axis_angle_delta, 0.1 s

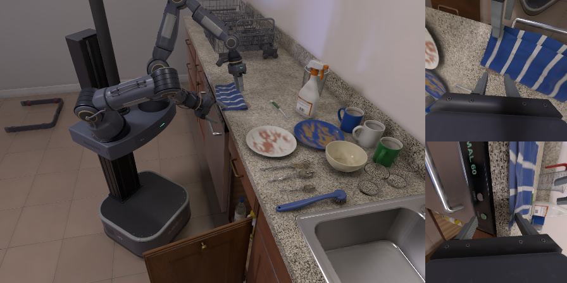R 376 278 760, 63 56 -54, 38 38 84, 85. L 423 385 871, 30 -11 -95, -76 58 -31, 36. Camera 989 -775 1555, -41 66 -62, 85 53 0

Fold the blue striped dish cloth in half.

right position: -1.0 -0.7 -0.3; rotation: 0.74 -0.67 0.01 3.0; gripper: 8.5
left position: 1.5 -1.9 -1.0; rotation: 0.40 0.63 -0.66 9.1
